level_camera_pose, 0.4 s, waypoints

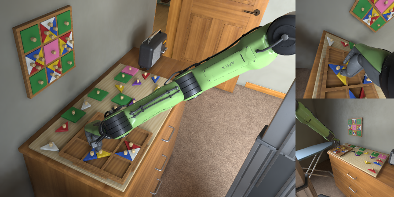R -114 725 627, -3 100 4, -67 -5 74, 12, tips 15 28 124, 15 66 126, 6 44 74, -10 40 65. Base. Camera 802, 7 61 79, 99 -11 0
R472681407497600504433495574012t500500500i500500500m500500500r500500500 B500500500

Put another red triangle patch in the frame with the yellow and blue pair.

R472681407498600504436496577012i500499500
